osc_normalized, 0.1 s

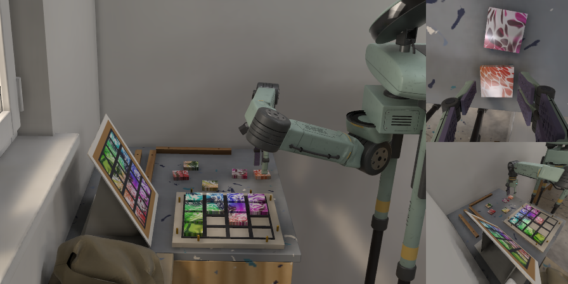R 499 -207 42, 0 0 -100, 11 -99 0, 58. Base. Camera 707 1609 847, -2 -93 -37, -100 1 3

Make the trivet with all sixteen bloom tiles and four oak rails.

[0.002, 0.001, -0.016, 0.000, 0.000, 0.000, 0.03, 0.000, 0.000, 0.000]
